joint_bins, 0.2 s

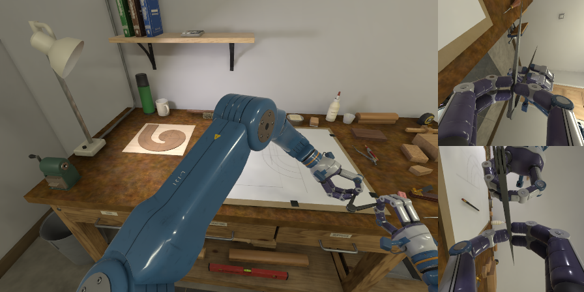R joints 112 -15 78 138 -76 -158, 719 78 1052, 55 83 12, -12 -6 99, 0, tips 0 -10 129, 12 7 130, -12 7 130. L joints 122 14 71 65 -65 49, 694 132 1039, 24 -85 -46, 1 -48 88, 1, tips 0 12 130, 12 -5 130, -12 -6 129. Torso joints 732. Camera 134 69 1510, 50 64 -58, 78 -62 -2

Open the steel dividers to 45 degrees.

129 128 129 128 128 128 0 128 128 128 128 128 128 128 128 128 129 128 128 128 128 129 0 128 128 128 128 128 128 128 128 128 113
